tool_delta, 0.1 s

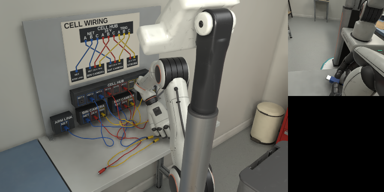R 157 763 1009, 42 90 7, 18 -1 -98, 1, tips 24 50 154, 26 82 156, 9 62 96, -14 58 86, -30 57 78. Base. Camera 772, 1 47 88, 100 -1 0

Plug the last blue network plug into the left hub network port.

R509500482500500500499t501502500i500497499m500500496r500501496l500501498 B500500500
